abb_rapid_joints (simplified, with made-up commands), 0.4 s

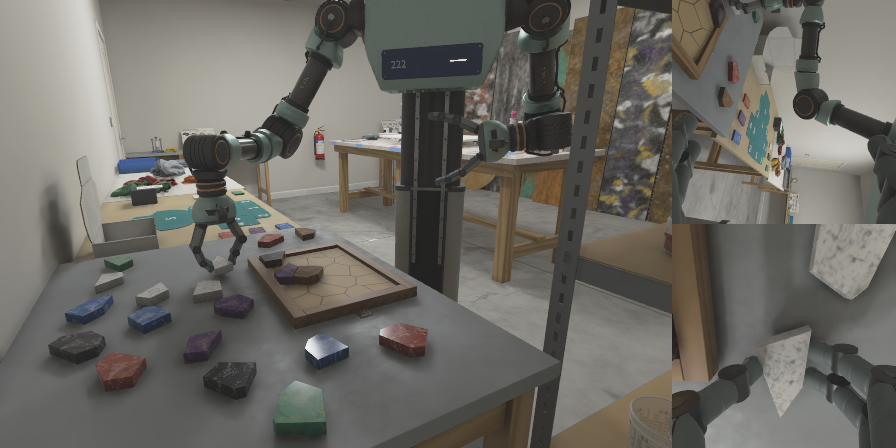R joints 4 29 88 30 -93 41, 438 -416 34, 0 1 -100, 74 -67 -1, 30, tips 0 -24 145, 12 25 147, -12 22 146. L joints -41 11 134 89 -83 92, 202 29 252, 0 -99 -15, -4 -15 99, 126, tips 0 75 145, 12 -74 147, -12 -74 147. Torso joints 859. Base. Camera 1116 51 328, -92 -27 -27, -28 96 -3
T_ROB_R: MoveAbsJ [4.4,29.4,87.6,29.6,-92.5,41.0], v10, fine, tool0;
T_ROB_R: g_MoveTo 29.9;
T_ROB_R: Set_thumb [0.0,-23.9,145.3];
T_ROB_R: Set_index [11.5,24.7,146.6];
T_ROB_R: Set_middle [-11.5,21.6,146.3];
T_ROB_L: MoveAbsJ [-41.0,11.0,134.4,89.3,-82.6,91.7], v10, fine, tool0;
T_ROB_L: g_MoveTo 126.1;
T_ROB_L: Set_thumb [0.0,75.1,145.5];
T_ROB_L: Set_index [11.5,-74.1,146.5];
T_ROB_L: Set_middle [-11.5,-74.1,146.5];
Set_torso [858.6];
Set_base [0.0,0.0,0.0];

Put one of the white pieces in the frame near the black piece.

T_ROB_R: MoveAbsJ [-3.8,27.9,105.3,28.3,-100.0,24.2], v200, fine, tool0;
T_ROB_R: g_MoveTo 14.8;
T_ROB_R: Set_thumb [0.0,-14.5,142.3];
T_ROB_R: Set_index [11.5,15.5,144.4];
T_ROB_R: Set_middle [-11.5,14.6,144.4];
T_ROB_L: MoveAbsJ [-41.1,11.2,134.4,89.5,-82.5,91.7], v10, fine, tool0;
